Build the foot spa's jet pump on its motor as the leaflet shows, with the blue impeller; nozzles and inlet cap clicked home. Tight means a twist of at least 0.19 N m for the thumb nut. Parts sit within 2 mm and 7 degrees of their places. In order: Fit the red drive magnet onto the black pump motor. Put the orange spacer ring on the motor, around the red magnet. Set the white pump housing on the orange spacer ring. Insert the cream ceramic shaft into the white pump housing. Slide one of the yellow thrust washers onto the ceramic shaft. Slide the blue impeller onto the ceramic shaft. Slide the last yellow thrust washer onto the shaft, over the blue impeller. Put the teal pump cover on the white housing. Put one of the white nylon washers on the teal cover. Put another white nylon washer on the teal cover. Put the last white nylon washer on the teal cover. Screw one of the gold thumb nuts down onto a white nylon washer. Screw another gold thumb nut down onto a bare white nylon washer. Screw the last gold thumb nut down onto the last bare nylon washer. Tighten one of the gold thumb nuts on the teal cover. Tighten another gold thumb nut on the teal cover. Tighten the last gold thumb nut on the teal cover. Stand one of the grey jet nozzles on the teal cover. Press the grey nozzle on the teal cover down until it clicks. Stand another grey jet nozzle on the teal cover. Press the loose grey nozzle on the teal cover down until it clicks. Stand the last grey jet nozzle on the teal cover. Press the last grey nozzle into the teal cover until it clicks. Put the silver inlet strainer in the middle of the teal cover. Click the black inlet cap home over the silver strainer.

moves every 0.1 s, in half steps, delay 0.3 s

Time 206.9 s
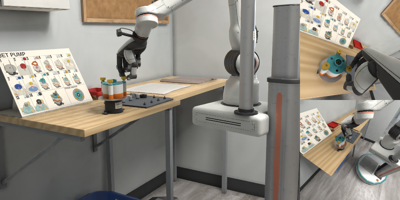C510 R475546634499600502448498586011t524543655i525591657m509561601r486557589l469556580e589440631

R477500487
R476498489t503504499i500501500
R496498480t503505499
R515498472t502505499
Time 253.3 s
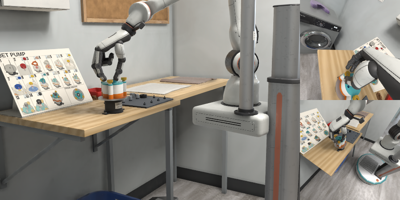C510 R459540613498600500402498481026t521543676i534590678m509590678r486557594l470555584e588440633

R502500501t501502500i500498500m500498500
Rt501504500i500496500m500495500
Rt500504500i500496500
Rt500501500i500495500m500495500
Rt500499500i500495500m500495500
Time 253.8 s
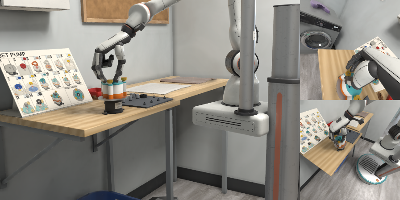C510 R459541613498600499402498480023t521544676i534589678m509589678r486557594l470555584e588440633

R501498503500502500500i500495500m501500500
R504498502500514500500i500495500m500501499
R504500500500528500500t500506498i499498499m500496498
R503500499500536500500t502518495i498492497m499489496r500501496l500501497
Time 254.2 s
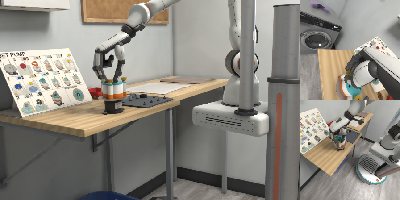C510 R459541613498600499402498481018t521544677i534583678m509584679r486557594l470555584e588440633

R502500501500536500500t503529490i497487494m499484493r500500496l501501496
R502498501502536501500t504534487i496484493m499482492r500500496l501501496
R503498499502536501500r500500496l501501496
R503498499502536501500r500500496
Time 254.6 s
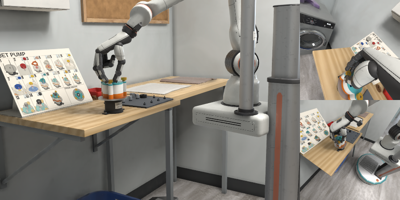C510 R459541613499600499400499502014t521547676i534581678m509583678r486558592l470556582e589440632

R502498501502536501500i497484494r500501496l500501497
R500498500501536498500r500501496l500501497
R500498500501536498500
R502498501500536500500m499482492r500501496l500501497
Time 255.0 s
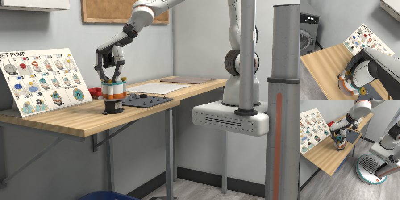C510 R459541613498600500404498529012t521548676i533581677m509583678r486557587l470557578e587440631

R503498499500536500500
R501498498501536498500t503530489i497485494m499483492r500501497l500501498
R501498498501536498500r499502498
R502498501501536498500t504532488m500481491
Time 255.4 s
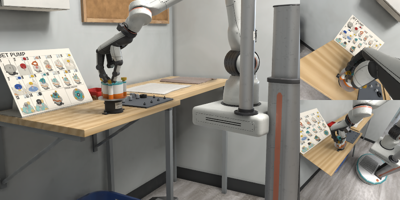C510 R459541613498600500416498555012t521548676i533581678m508583678r486559582l469559574e582441629

R502498501501536498500t505532488r500502499
R503498499501536498500t505530489i497486495m499482492l500500499
R503498499501536498500t504524492i498490496m498484493r500501499
R503498499500538500500t505524492
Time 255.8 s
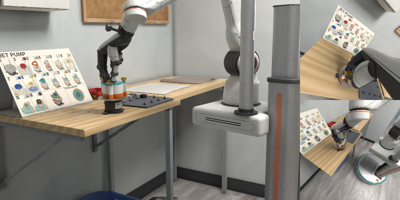C510 R459541613499600501435498576013t520548676i534580677m509584678r485560580l469559573e575443625

R503498499500538500500t506527490i497489495m499482491l501500500
R503498499499536497500t507531488i497488495m499480490
R503498499499536497500t507532488i496487495m499479490
R503498499500538500500t507533488i496486495m499478490
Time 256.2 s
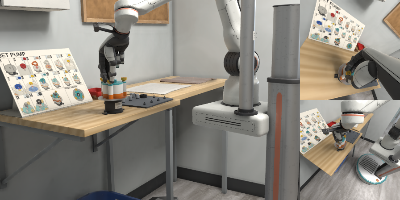C510 R459541613499600502459497591013t519548676i534579677m509585679r486561579l468559572e568446621

R504498500500536500500t508533488m498477489
R504498500499536497500
R507498499499538497500
R507498499498538499500
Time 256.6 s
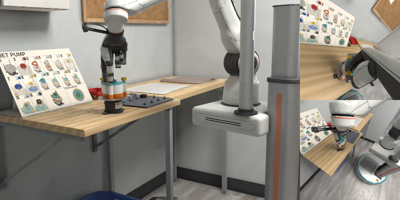C510 R458541613499600503485497599012t519549676i533579677m510586679r486561579l469559572e559450617

R507498499498538499500
R508498497499538497500t504530488i498488495m500476488
R508500497499538497500
R508500497498538499500
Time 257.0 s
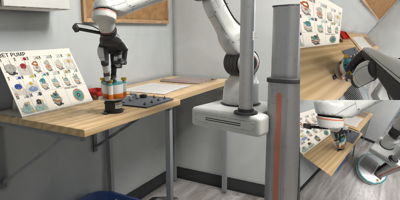C510 R458541613500600503513497599010t522550676i533578677m507586679r486561579l469559572e551455615

R508498497498538499500
R505498498498538499500
R505498498498538499500
R507498499498538499500m502475487
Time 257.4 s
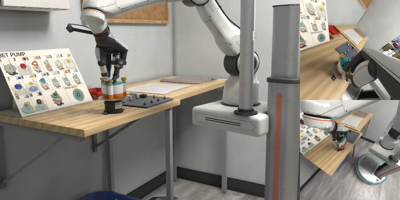C510 R458541613501600503540497592009t520551675i535578677m506585679r486561579l469559572e544460614

R507498499498536499500
R505500498498524499500
R504500497
Rt510530488m496475488
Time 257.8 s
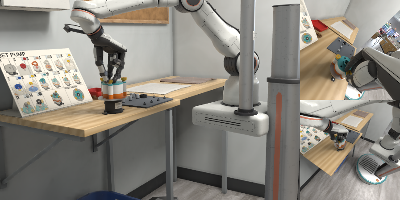C510 R458540613502600503564497577010t517550675i535578677m509586679r486561579l469559572e537466614

hold
Rt509524492i497491497m498478490
Rt504509498i499497499m501491497
Rt500499500i500501500m502500500
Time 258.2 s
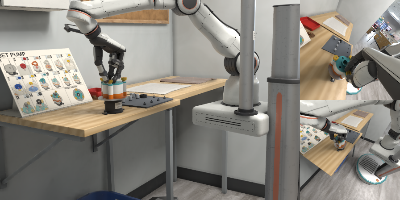C510 R458540613502600502569497573010t517551675i535578677m509587679r486561579l469559572e536467614

Rt500499500i500501500m501501500
Rt500498500i500502500m501501500
Rt501498500i500502500m501501499
Rt501495500i500506500m500503499r500499501l500499501
Rt503496500i499509500m499503498r500498506l501498505
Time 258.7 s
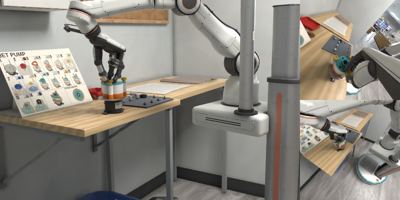C510 R458540613502600502569497572015t516549675i536580677m510589680r486561579l469559572e536467614

Rt503497501i498509500m498501499r500498505l502496506
Rt503499501i498507500m499498499r500498509l501498507
Ri499502501r500500506
Ri500498500r500501505l500500503
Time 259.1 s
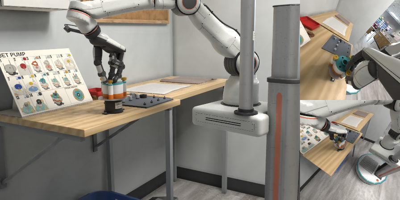C510 R458541613502600502569497572025t519544676i535588678m510592678r486559583l469557575e536467614

Ri500497500r500500503l501500502
Rl501500502
R502496501r500499502l500500503
R502478501l500500502
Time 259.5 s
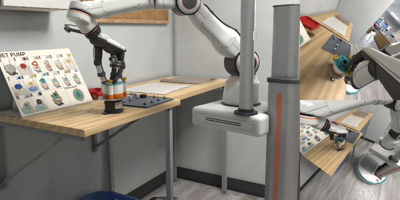C510 R458541613502600502569497572026t521543676i534591678m509590678r486559591l469556581e536467614

R499458502502494501500r500499502
R501460503502474501500r500499501
R504482500500454500500
R505494498500442500500
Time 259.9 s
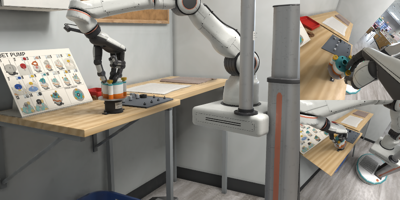C510 R458537613502600502568497573025t521543677i534590678m509590678r486558593l469556584e536466614

R504498500502438501500
R504498500501438503500
R504498500499440502500
R504498500500440500500
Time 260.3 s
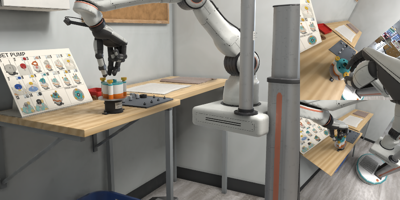C510 R458534613502600502539497592025t521543677i534590678m509590678r486557594l470556584e547458615

R505498498502438501500
R505498498501438503500
R506498501499440502500
R506498501499440502500
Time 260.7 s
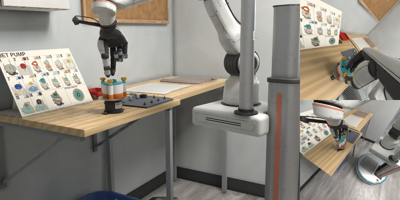C510 R458534613501600503493497600025t521543677i534590678m509590678r486557594l470556584e561449618

R504500500499440502500
R504508500499446502500
R504520502499456502500
R504528502499474502500
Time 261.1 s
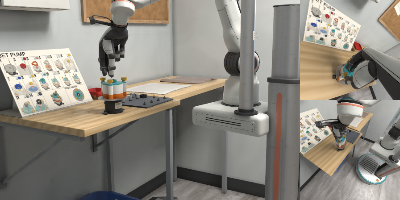C510 R459534613500600503448498586025t521543677i534590678m509590678r486557594l470556584e574443624

R504526502
R502518501
R502508501
hold
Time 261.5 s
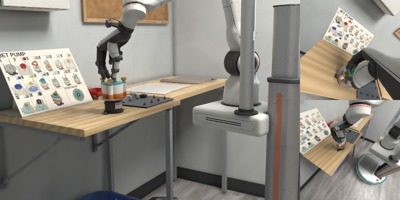C510 R459539613499600502428498569025t521543677i534590678m509590678r486557594l470556584e579442627

hold
Rt501502500i500498500m500498500
Rt501505500i500495500m500495500
hold
Rt500504500i500495500m500495500
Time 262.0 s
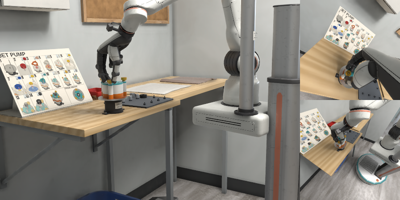C510 R459541613499600502428498569025t521543677i534590678m509590678r486557594l470556584e579442627

Rt500499500i500495500m500501500
Rt500501500i500499500m499499500
Rt501513496i499496498m499493497r500500498l501500499
Rt502525492i498491496m499488495r500500496l501501496
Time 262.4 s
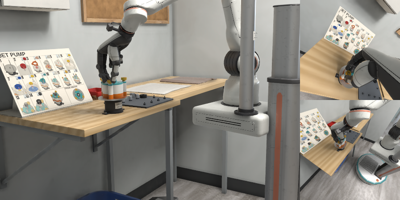C510 R459541613499600502428498569017t521547677i534584678m510587678r486557594l470556584e579442627

Rt502525491i498489496m499487494r500500496
Rr500500496l501501496
Rr500500496l501501497
Rt502526490i497489496m500486494r500500496l500501497
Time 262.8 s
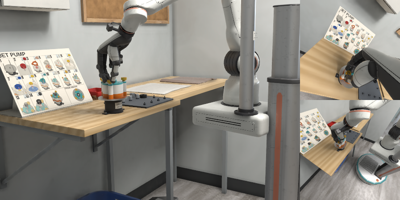C510 R459541613499600502428498569014t522549676i534583677m509586678r486557591l470556581e579442626

Rt502530489i497488496m500484493r500501496l500500497
R503498504500512500500t503533487i497486495m500482492r499501496l500501497
R501498503500528500500m499482492r499501496l500501497
R501498503500534500500r499501497l500501497
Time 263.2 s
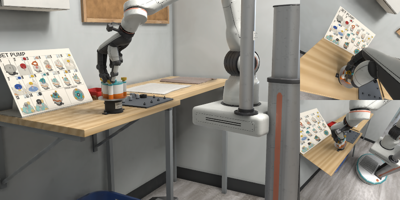C510 R459541613499600502428498569012t522550676i534582677m508586678r486557586l470558577e579442626

R504498502500534500500r500502497l500501498
R504498502501536498500
R505500504501536498500
R505500504500536500500i497489495m499479490r499502499
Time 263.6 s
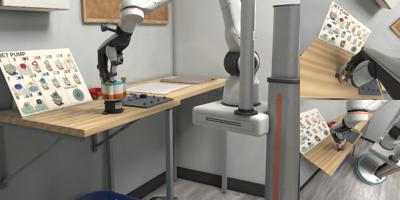C510 R459541613498600502442497582012t521550676i534580677m509587678r486558581l469559573e573444624

R505500503500536500500
R505500503499536497500
R505500503499536497500t510532487i498490496
R505500503501536498500
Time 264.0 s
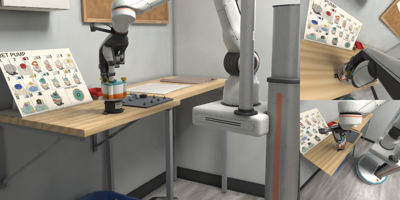C510 R458541613499600503465497594011t517550676i533579676m509588678r486560580l469560573e565447620

R505500503501536498500
R505500503499534497500
R505500503498536499500t514531488
R505500503500536500500
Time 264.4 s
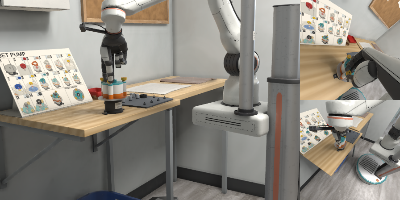C510 R458541613500600503491497600010t515552675i534579676m508587678r485561580l469560573e558451617

R505500503501536498500
R506500501499524497500t517532488m499478490
hold
Rt518532487m499478489
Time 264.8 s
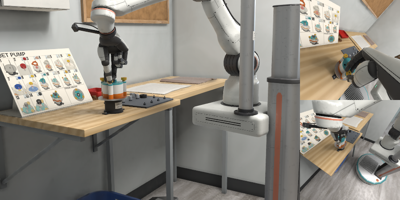C510 R458540613500600503516497599009t513552675i534578676m509587678r485561580l469560573e550455615

hold
Rt516526491i497493498m499482492
Rt506510497i499497499m500493497
Rt500499500i500501500m500501500
Rt500499500
Rt501499500i500502500m500501500
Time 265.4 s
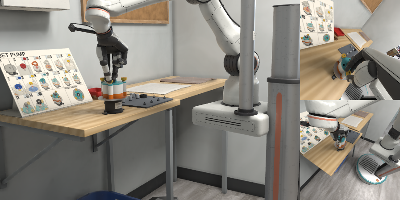C510 R458540613501600503522497598010t513551675i534578676m509588679r485561580l469560573e549456615

Rt501498500i500503500m500502500
Rt502495500i500507500m500504499r500499501l500499501
Rt506494501i500510502m500503499r500498506l501497504
R506500501500502500500t506496501i500511502m500500499r500498505l502496505
Rt505498501i499508502m500497500r500498509l501498507
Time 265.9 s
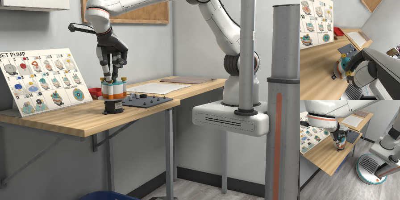C510 R458540613501600503523497597016t513548675i535580675m509591679r485561580l469560573e549456615

Rt503500501i499502501
Ri499498500r500499506l500500503
Rt501500500l501500502
Rt501500500r500500503l501500503
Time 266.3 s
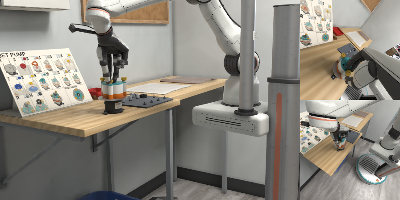C510 R459541613501600503524497597027t519543676i534592678m509591678r486557589l469556580e549456615

R502496501
R500482500500498500500
R496462498499496502500
R498452499
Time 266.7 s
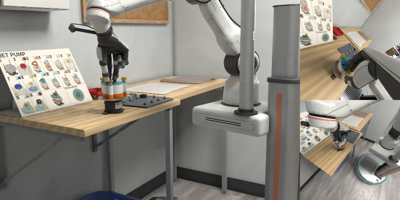C510 R458540613501600503524497597025t521543677i533590678m509590678r486557594l470556584e549456615

R502452501
R502470501
R502488501
hold
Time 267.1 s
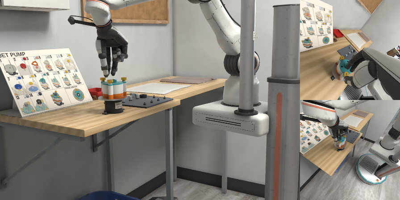C510 R458531613501600502522498598025t521543677i533590678m509590678r486557594l470556584e551455615

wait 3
Rt500495501i500507502m500496497
Rt500478503i498526504m499481482
Rt500462502i494539502m499471456
Rt500452498i490544497m500481446
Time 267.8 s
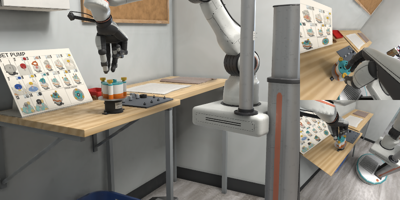C510 R458530613501600502522498598026t521543677i533590678m509590678r486557594l470556584e551455615

Rt500464495i492529495m501495458
Ri494516496m501499479
Rm501498491
Rm500500493
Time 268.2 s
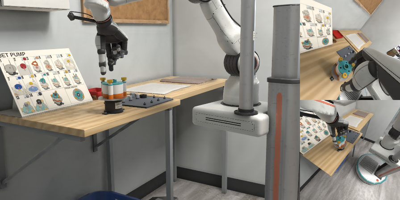C510 R458530613501600502522498598083t521496678i525640679m508561623r486557594l470556584e551455615

hold
hold
hold
hold
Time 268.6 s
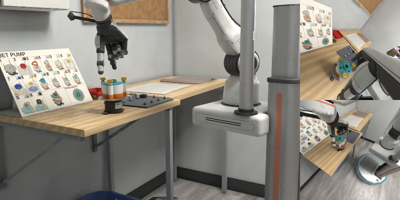C510 R458530613501600502522498598098t521485675i521647677m509561607r486557594l470556584e551455615

hold
R503494508502504501500t500504502i500498501
R503490517502506501500t500513502i500493502
R504490520500506500500t500517501i500489501
R506490520500508500500i500488500
R505494527500510500500t500509500i500490500
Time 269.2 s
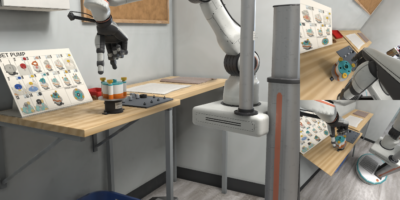C510 R458529614500600503524497597095t521487676i521646677m508562606r486557594l470556584e551455616

R505496531500512500500t500511500i500489500
R507500537501514498500t500514500i500488500
R509504542501514498500t500511500i500490500
R508506544500516500500t500510500i500489500
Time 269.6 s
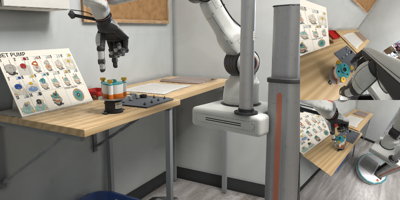C510 R458528619501600503530497595070t521505677i521630678m508562606r486557594l470556584e550455618

R508504544500516500500t500510500i500488500
R509504542501516498500t500509500i500489500
R508504544503516499500t500509500i500488500
R508504544502516501500t500509500i500487500
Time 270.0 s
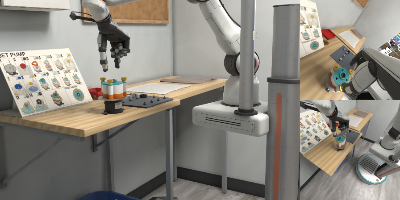C510 R460529628501600503541497591047t521520677i521614678m508562606r486557594l470556584e549455621

R510506544500516500500t500510500i499487500
R508504544501516498500t500510500i500487500
R508504544501516498500t500511500i500493500
R508506544500516500500t500500499i500497499
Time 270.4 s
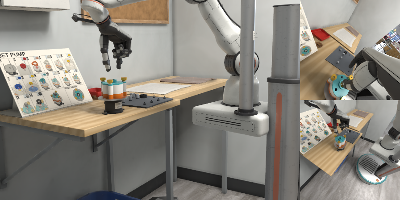C510 R461530637502600503552497585027t521532677i522599678m508562605r486557594l470556584e548455624

R508506544500516500500t501508498i502488497m500500498r500500498l500500499
R508504544501516498500t500501500i500498500m499500500r500500499l500500501
R509504542503516499500t500502501i500501501m500500501r500500501
R510508540502516501500t500501501r500500501
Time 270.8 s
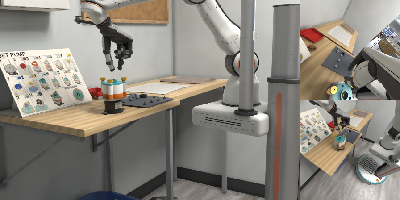C510 R463532647503600502562496578013t521541676i522589678m508562605r486557594l470556584e546456628

R509512542500514500500t501510497i502490497m500500498r500500498l501500498
R507512541501514498500t500502500i500501500m499500500r500500499l501500500
R506512538501514498500m500500501r500500501
R507520532500512500500m500500501r500500501l500500501
